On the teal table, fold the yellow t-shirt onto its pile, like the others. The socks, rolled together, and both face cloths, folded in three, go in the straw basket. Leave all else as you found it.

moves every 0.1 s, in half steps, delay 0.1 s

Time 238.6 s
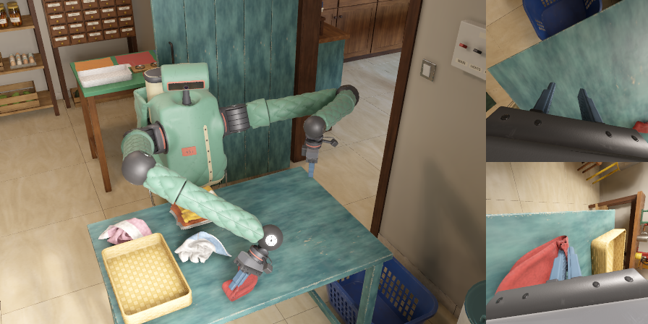C533 R490810542439569460443427462005e411719598 L572780674500600500480500402044e624744787

R504506507491500513500
R503508505492500510500
R503508503494500510500
R500506502
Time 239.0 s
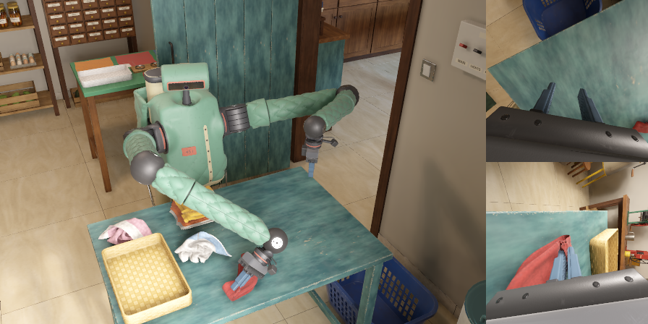C533 R491812543434561456449421467005e417720599 L572780674500600500480500402044e624744787

R499504502499500502500
hold
hold
hold
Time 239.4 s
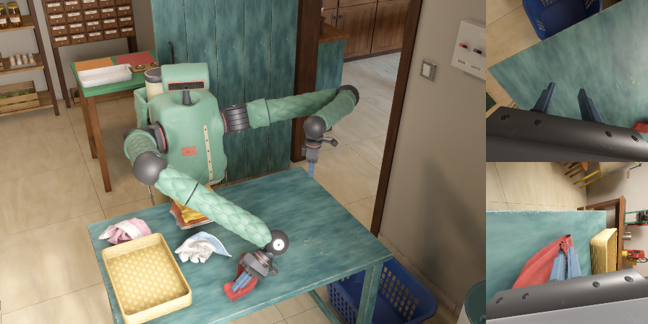C533 R492813544433559455451419467005e420721599 L572780674500600500480500402044e624744787

R498498500500500500505
hold
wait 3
R501494504501500498500
R504492507503500495500
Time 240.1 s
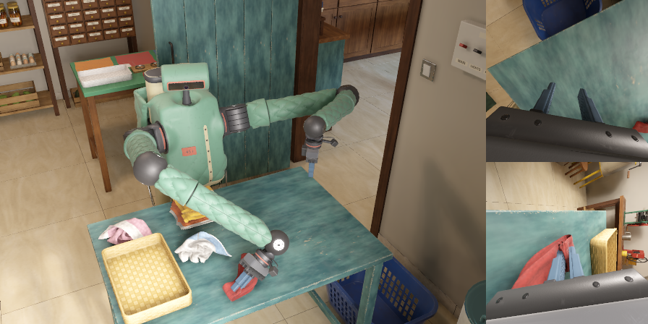C533 R492813543433559455451419467009e420721599 L572780674500600500480500402044e624744787

R506490509507500488505
R508490506512500483503
R505490505515500476500
R506494507518500473500
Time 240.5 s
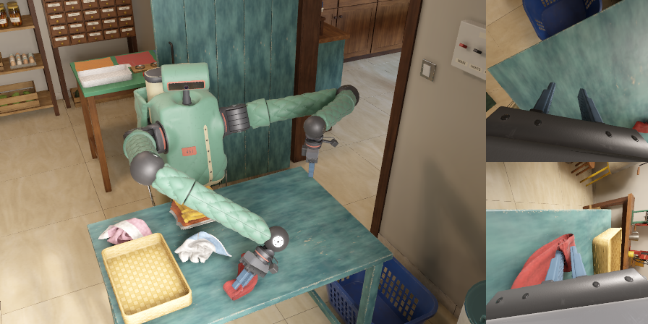C533 R494812545439568459444426462014e414721598 L572780674500600500480500402044e624744787

R503498505518500471500
R503500505518500471506e466520486
R503502503518500473500
R503500503520500472509
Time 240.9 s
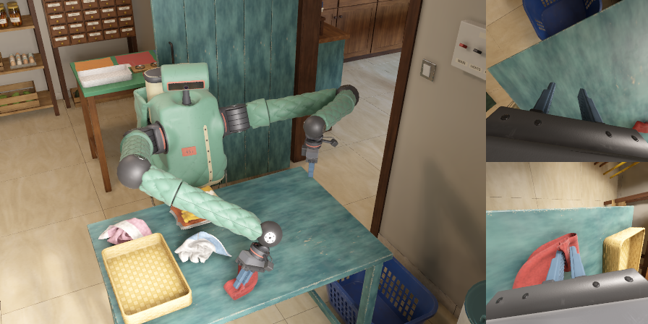C533 R495812546452582468432442455012e406722596 L572780674500600500480500402044e624744787

R501502504520500470500
R499500502518502471500
R499500502518500471500
R500500502518500471500
